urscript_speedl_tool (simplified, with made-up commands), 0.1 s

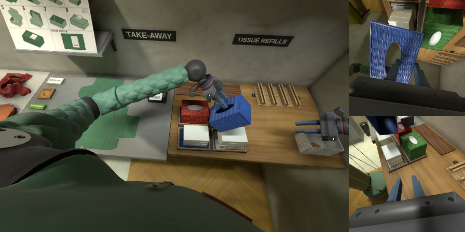R 568 634 334, -71 64 30, 33 -8 94, 26. L 230 573 432, 71 65 -28, 30 9 95, 36. Base. Camera 825, 0 85 53, 100 0 0

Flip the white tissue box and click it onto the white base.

right: speedl(in_tool([-0.146, 0.072, -0.052, 0.13, -0.68, -0.17]), a=5)
right: rq_move(194)
left: speedl(in_tool([0.086, -0.084, -0.088, -0.16, 0.71, -0.17]), a=5)
left: rq_move(209)
set_base([0.000, 0.000, 0.00])
